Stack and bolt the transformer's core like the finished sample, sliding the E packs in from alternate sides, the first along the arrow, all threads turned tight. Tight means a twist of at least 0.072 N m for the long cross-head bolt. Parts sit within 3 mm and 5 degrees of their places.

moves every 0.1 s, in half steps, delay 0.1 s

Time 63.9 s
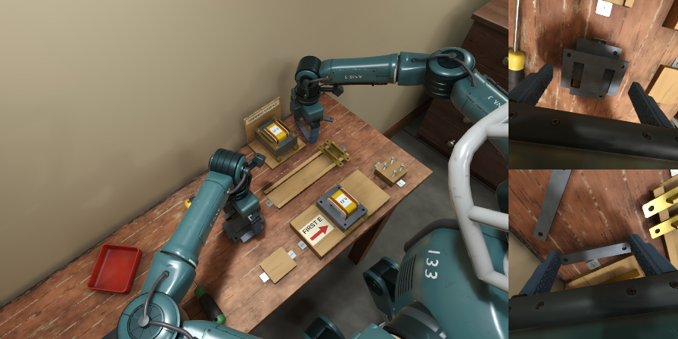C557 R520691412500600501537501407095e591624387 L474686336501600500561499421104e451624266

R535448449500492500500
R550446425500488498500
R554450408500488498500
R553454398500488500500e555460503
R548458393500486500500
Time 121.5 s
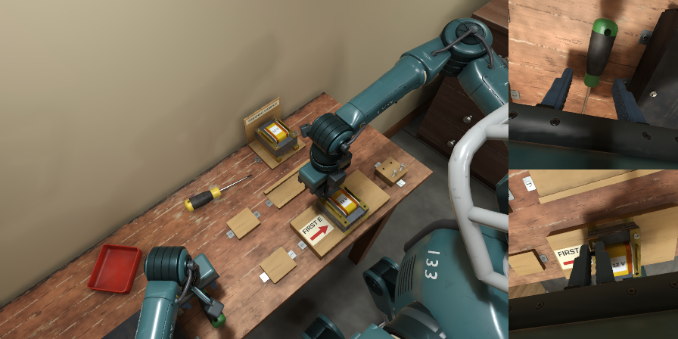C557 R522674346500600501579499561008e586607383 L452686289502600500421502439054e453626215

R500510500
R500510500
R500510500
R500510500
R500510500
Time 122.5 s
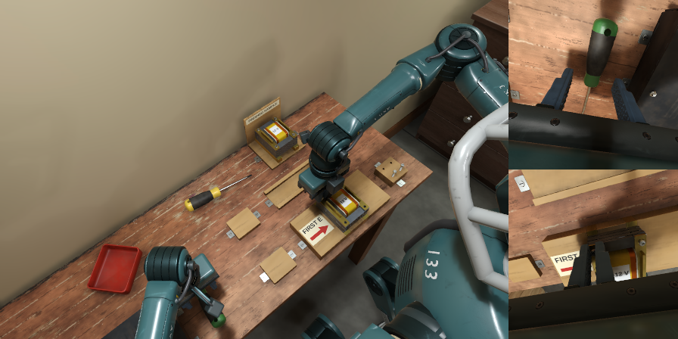C557 R522680346500600501579499561008e585610383 L452686289502600500421502439054e453626215

hold
hold
R500500500
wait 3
R500500500500500500510
R500500500500500500509
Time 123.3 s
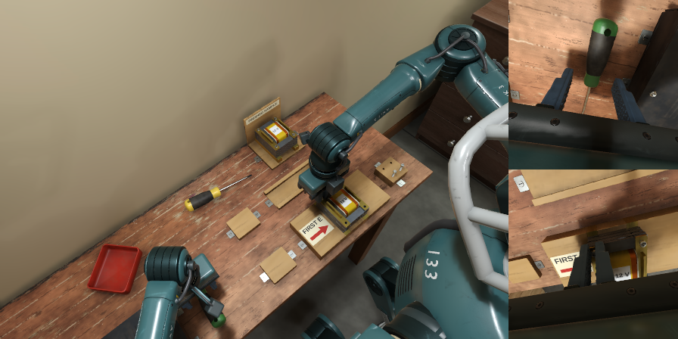C557 R522680346500600501579499561008e585610383 L452686289502600500421502439054e453626215

hold
hold
R500498500
R502484502
R511466505500500502505
R543454516
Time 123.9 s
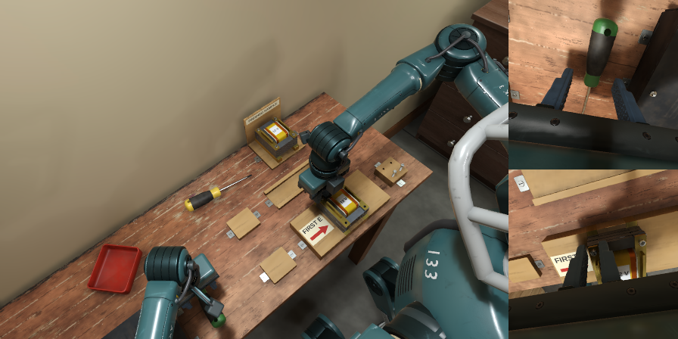C557 R523677346500600501579499561017e587608383 L452686289502600500421502439054e453626215

R577450530
R602468541
R615490545e628496519
R622510548
R622522548
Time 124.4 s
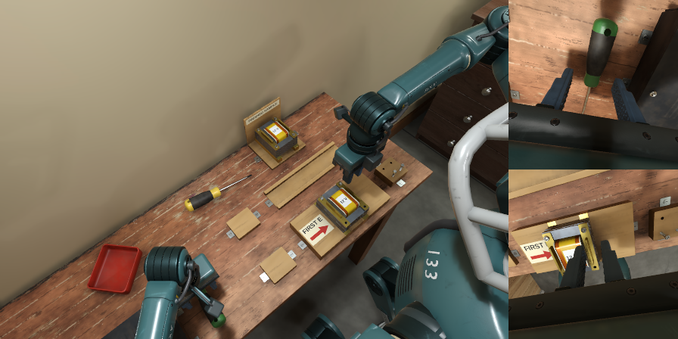C557 R547669355499600501579500561022e618607389 L452686289502600500421502439054e453626215

R613534543502500498500
R598540537
R566540525
R534536514
R513522504
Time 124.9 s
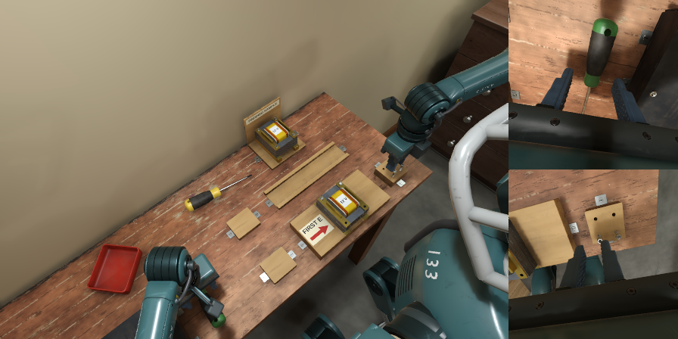C557 R572679364499600501579500561022e644616385 L452686289502600500421502439054e453626215

hold
hold
R502512498
R503522494
R501526494e496500503
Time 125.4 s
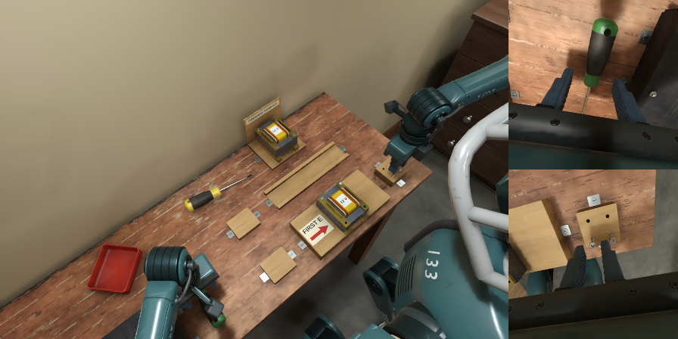C557 R573682364500600501579499561022e645618385 L452686289502600500421502439054e453626215

R500522498e492500501
R500512500
R500504500500500500478
hold
hold
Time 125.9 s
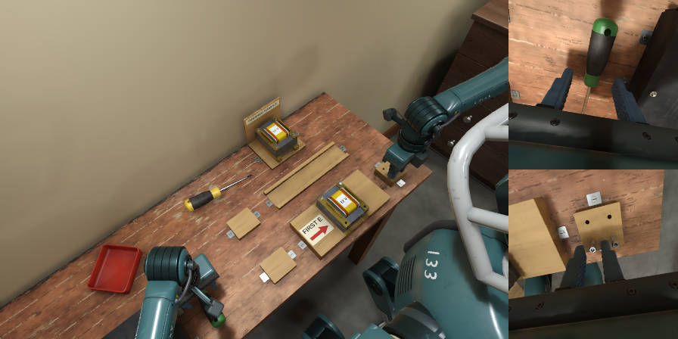C557 R573686364500600501579499561013e644618385 L452686289502600500421502439054e453626215

hold
R500498500
R500480500
R500460500
R500448500
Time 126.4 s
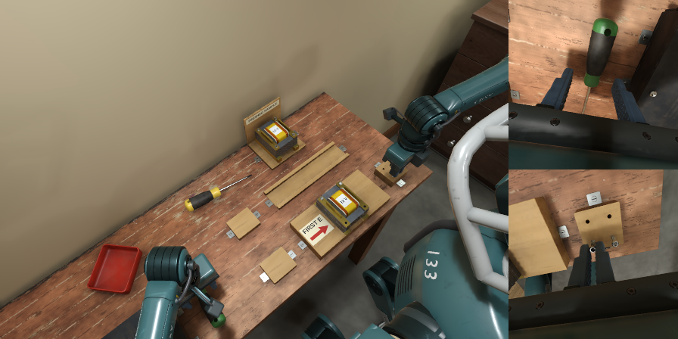C557 R573683364500600501579499561008e644616385 L452686289502600500421502439054e453626215

R497442496
R484444484
R463450467
R438454442e405450517
R417456420e373442513
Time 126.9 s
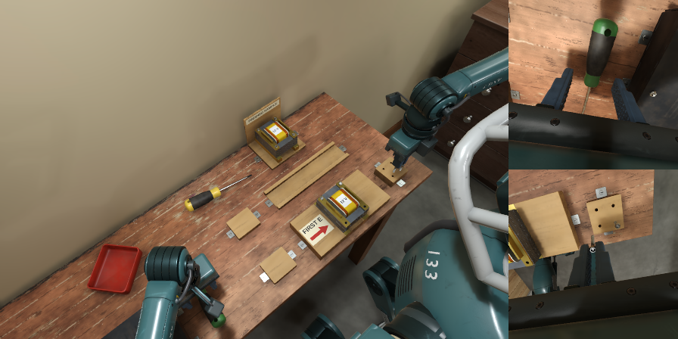C557 R568668358500600502579499561008e633607387 L452686289502600500421502439054e453626215

R407462410498498500500e357446501
R405470408e357454485
R410478413e367462472
R417488420
R440506444
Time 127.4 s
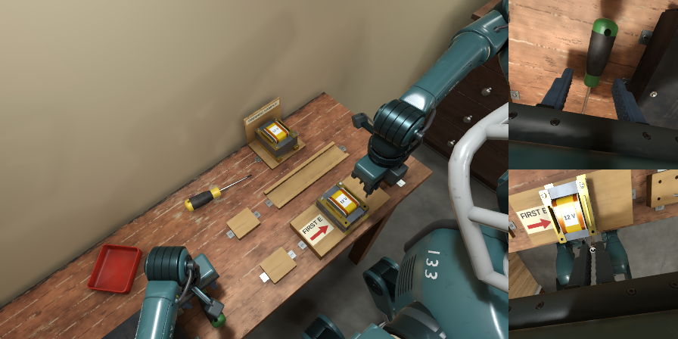C557 R543660335500600502579499562008e595595382 L452686289502600500421502439054e453626215

R465526466
R486538486
R496540497
R500526500
hold
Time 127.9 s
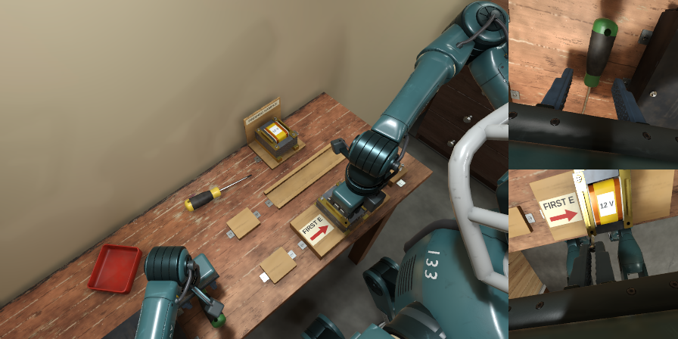C557 R536667328500600501579499561008e587599380 L452686289502600500421502439054e453626215

hold
hold
R498502500500500498500
R496506501501500496500
R498510500501500496500
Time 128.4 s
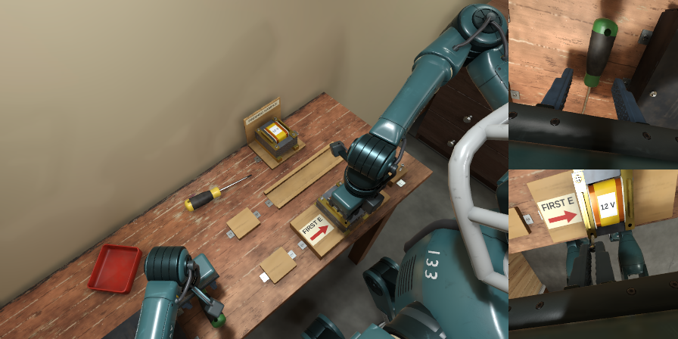C557 R536668328501600502579498562008e586599380 L452686289502600500421502439054e453626215

R500510500502500498500
R500510500
R500510500
R500510500
R500510500
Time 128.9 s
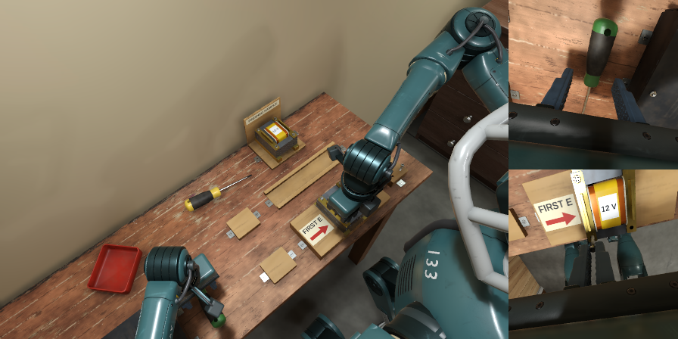C557 R536671328502600503579497561008e585600380 L452686289502600500421502439054e453626215

R500500500
hold
hold
hold
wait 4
R498500502
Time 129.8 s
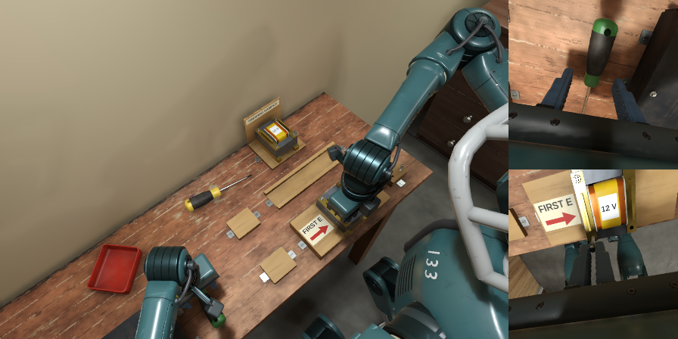C557 R536671328502600502579497561008e585600380 L452686289502600500421502439054e453626215

hold
R498500498
R499500496
R502500498
R504502499
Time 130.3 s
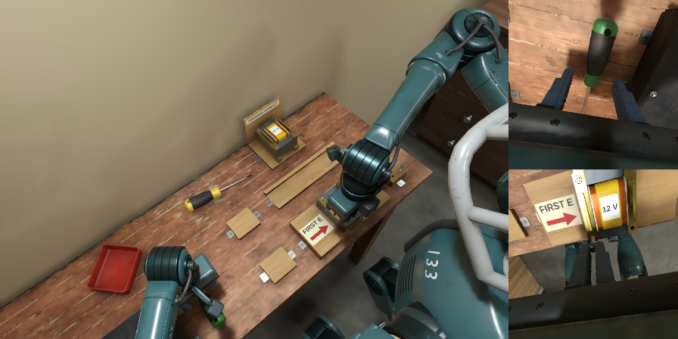C557 R535671328502600502579497561008e585600380 L452686289502600500421502439054e453626215

hold
R502500502
hold
R500500502
R498502502
